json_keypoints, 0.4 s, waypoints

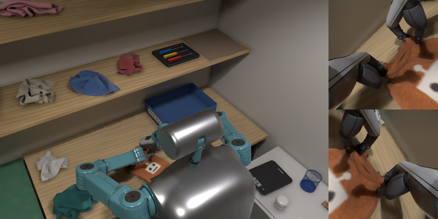R 534 -82 20, -4 -3 -100, 83 56 -4, 3, tips 15 35 124, 21 53 126, 5 54 126. L 487 45 21, -4 -1 -100, -99 -10 4, 2, tips 17 -38 124, 21 -56 124, 7 -53 126. Base. Camera -441 483 1311, 63 -43 -65, -54 -84 4
{"right": {"points": [537.9, -78.5, 140.1, 524.0, -88.2, 20.7, 543.2, -75.1, 19.7], "thumb": [15.4, 34.9, 124.4], "index": [20.9, 53.0, 126.1], "middle": [4.6, 53.5, 125.6]}, "left": {"points": [491.8, 46.3, 140.5, 475.6, 44.0, 21.1, 497.4, 46.1, 20.2], "thumb": [17.0, -37.7, 124.3], "index": [20.7, -56.0, 124.4], "middle": [6.9, -53.3, 125.6]}, "base": [0.0, 0.0, 0.000]}

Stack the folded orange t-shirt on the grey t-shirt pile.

{"right": {"points": [536.0, -81.1, 139.1, 524.3, -89.1, 19.5, 540.9, -77.8, 18.8], "thumb": [19.3, 70.0, 106.9], "index": [18.8, 27.0, 113.1], "middle": [5.0, 40.3, 118.3]}, "left": {"points": [491.7, 47.5, 140.4, 476.1, 45.8, 21.0, 496.0, 47.8, 20.1], "thumb": [19.8, -71.0, 107.0], "index": [20.1, -37.5, 115.7], "middle": [5.1, -40.6, 118.7]}, "base": [0.2, 0.2, -0.001]}
